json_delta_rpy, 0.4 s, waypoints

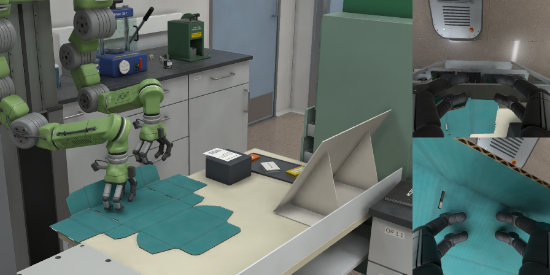R 462 -41 820, 1 1 -100, -41 91 0, 46, tips 18 -31 130, 18 31 130, -18 31 130, -18 -31 130. L 351 208 863, 0 2 -100, 0 100 2, 46, tips 18 32 131, 18 -31 131, -18 -31 131, -18 31 130. Base. Camera 1729 -1087 1607, -62 71 -33, 75 66 0

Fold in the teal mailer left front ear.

{"right": {"position": {"x": -1.1, "y": -1.0, "z": -7.4}, "rotation": {"roll": -0.1, "pitch": 0.3, "yaw": 0.1}, "grip": 0.37, "thumb": {"thumb_x": 0.0, "thumb_y": -0.9, "thumb_z": 1.7}, "index": {"index_x": 0.0, "index_y": -0.1, "index_z": 3.1}, "middle": {"middle_x": 0.0, "middle_y": 0.1, "middle_z": 1.7}, "ring": {"ring_x": 0.0, "ring_y": -1.0, "ring_z": 2.5}}, "left": {"position": {"x": 15.3, "y": 0.8, "z": -23.5}, "rotation": {"roll": -2.8, "pitch": 0.0, "yaw": -0.5}, "grip": 0.36, "thumb": {"thumb_x": 0.0, "thumb_y": -0.1, "thumb_z": -0.5}, "index": {"index_x": 0.0, "index_y": -0.3, "index_z": 0.1}, "middle": {"middle_x": 0.0, "middle_y": -0.1, "middle_z": -0.1}, "ring": {"ring_x": 0.0, "ring_y": -0.2, "ring_z": -0.1}}, "base": {"forward": 0.1, "left": 0.0, "turn_left": 0.0}}
